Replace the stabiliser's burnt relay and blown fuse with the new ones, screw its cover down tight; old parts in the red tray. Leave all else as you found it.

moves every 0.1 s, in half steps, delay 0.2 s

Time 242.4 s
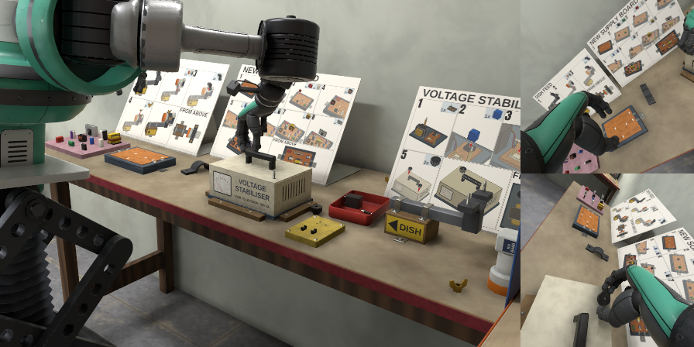C519 R497592568501600499448501585032t515524624i523570626m506570625r490540566l479539559e512522468 L415559602500600500437500423043t515482624i524424626m506424625r490460566l478461560e314516581

R498498501500408500500
R498498501500434500500
R500498500499464498500
hold
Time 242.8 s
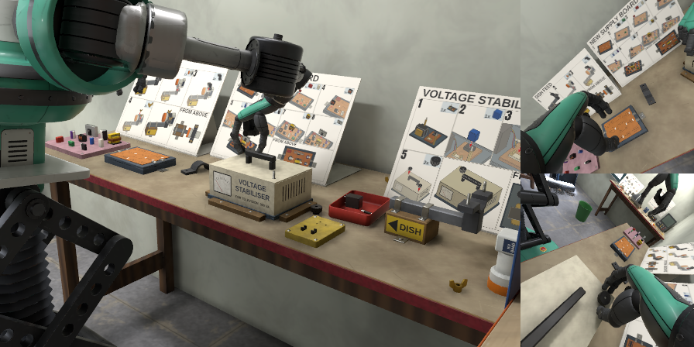C519 R497592568500600500407499536032t515524624i523570626m506570625r490540566l479539559e506530481 L415559602500600500437500423043t515482624i524424626m506424625r490460566l478461560e314516581

hold
hold
R500500500500502500500t500502500i500496500m500497500
R500500500500506500500t500504500i500494500m500496500
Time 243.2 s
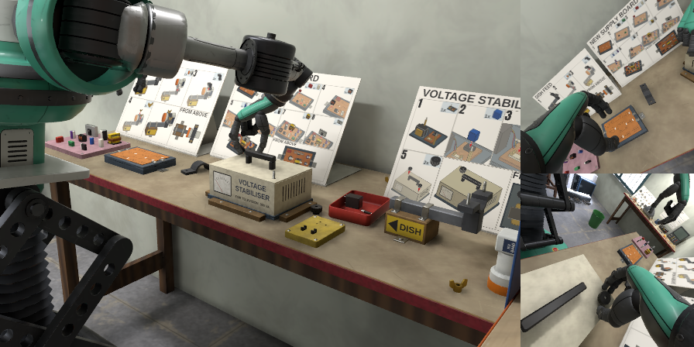C519 R497592568500600500404500527032t515524624i523570626m506570625r490540566l479539559e503530487 L415559602500600500437500423043t515482624i524424626m506424625r490460566l478461560e314516581

R500500500500508500500m500496500
R500500500500512500500t500504500i500494499m500496500
R500500500500522500500t500504500i500494500m500496500
R502500499500538500500t500499500i500499500m500496500
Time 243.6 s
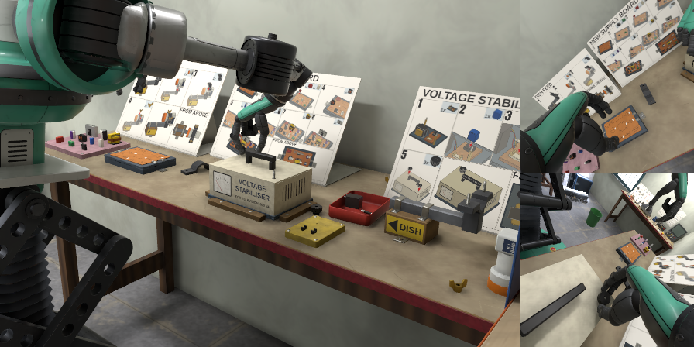C519 R497592568500600500405500531024t515527624i523565626m506566625r490540566l479539559e504530486 L415559602500600500437500423043t515482624i524424626m506424625r490460566l478461560e314516581

R502500499502570499500t500498500m500496500e534488431
R502500499502596499500m500496500
R500498497500600500500t501501500i500498499m501500500
R500498497500590500500t501511498i499493498m500497498r500500499l500500499
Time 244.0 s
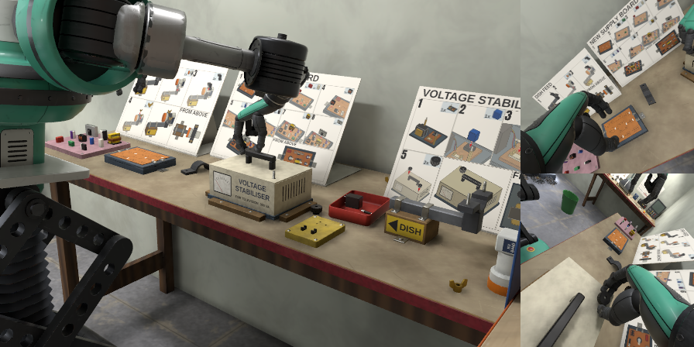C519 R497592568501600499422501563022t515526624i524564626m506562625r490540566l479539559e508530478 L415559602500600500437500423043t515482624i524424626m506424625r490460566l478461560e314516581

R502500499502584499500t502520495i499489497m499492496r500500497l500500497
R500500500502580499500t503525491i498486495m499487494l501500497
R500498500503578500500r500500497
R500498500501578502500t503524491i497486495r500500497l501501498
